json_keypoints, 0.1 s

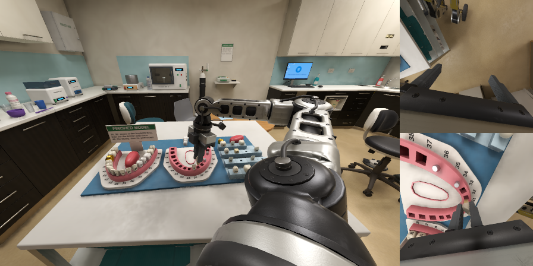R 318 -435 950, 7 12 -99, -93 36 -2, 15. L 377 298 1241, 0 0 -100, 0 100 0, 110. Base. Head -58 28. Camera 88 -78 1287, 47 -75 -47, -85 -53 0
{"right": {"points": [310.5, -449.4, 1068.8, 335.0, -441.0, 950.3, 301.9, -428.4, 949.6]}, "left": {"points": [376.7, 298.1, 1360.6, 376.7, 363.1, 1240.6, 376.9, 233.1, 1240.6]}, "base": [0.0, 0.0, 0.000], "head": [-1.014, 0.488]}

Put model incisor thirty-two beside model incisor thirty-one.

{"right": {"points": [310.4, -448.9, 1067.4, 328.0, -437.9, 948.8, 308.9, -430.6, 948.4]}, "left": {"points": [376.9, 298.1, 1360.5, 376.8, 363.2, 1240.5, 377.0, 233.2, 1240.5]}, "base": [-0.2, 0.0, 0.000], "head": [-1.013, 0.488]}
